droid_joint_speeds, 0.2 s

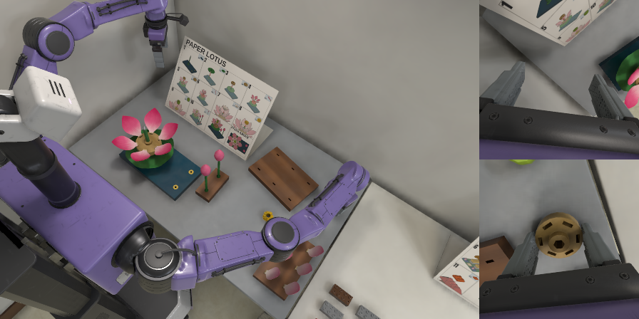R joints 79 43 93 36 -62 -97 -139, 623 -495 22, 0 0 -100, -33 -95 0, 63. L joints 136 11 12 60 12 -93 159, 620 276 258, 0 0 -100, -80 -59 0, 94. Torso joints 647. Base. Camera -4 -458 1085, 46 26 -85, 59 -80 7

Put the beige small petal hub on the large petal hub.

[0.37, 0.38, -0.10, 0.84, 0.21, -0.43, 0.66, 0.38, 0.01, 0.01, 0.00, 0.02, -0.01, 0.01, 0.00, 0.00, 0.000, 0.000, 0.000, 0.00]
